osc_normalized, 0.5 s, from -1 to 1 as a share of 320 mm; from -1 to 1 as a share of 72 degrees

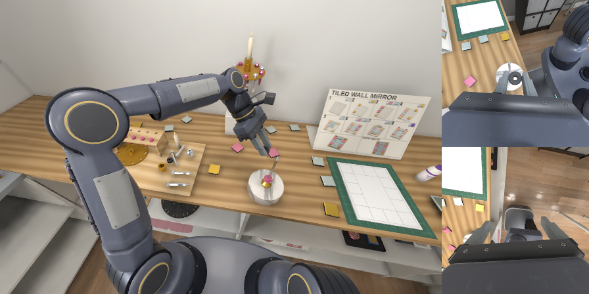R 117 -484 1192, 0 0 -100, -98 -21 0, 110. L 397 -82 1117, -26 -59 -77, -91 40 1, 28. Base. Head 8 49. Camera 48 10 1504, 65 9 -75, 14 -99 0

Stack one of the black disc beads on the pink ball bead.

[0.001, -0.001, 0.000, 0.000, 0.000, 0.000, -1.00, -0.007, -0.130, -0.010, 0.004, 0.001, -0.076, 0.59, 0.000, 0.000, 0.000, 0.000, 0.000]
